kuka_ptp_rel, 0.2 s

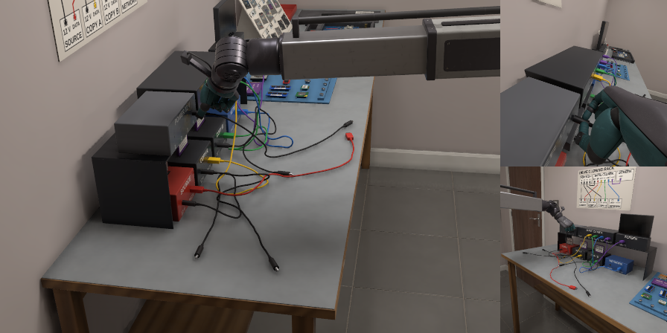R joints -17 87 252 -40 -69 115, 876 138 190, 46 14 -88, 20 -98 -5, 0, tips 16 39 104, 19 57 104, 7 32 69, -8 29 63, -17 31 56. Torso joints 697. Base. Camera 180 1363 777, 38 -80 -46, -91 -41 -4

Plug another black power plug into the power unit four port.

PTP_REL {A1 0.01, A2 0.12, A3 1.7, A4 -0.03, A5 -0.11, A6 -0.04}
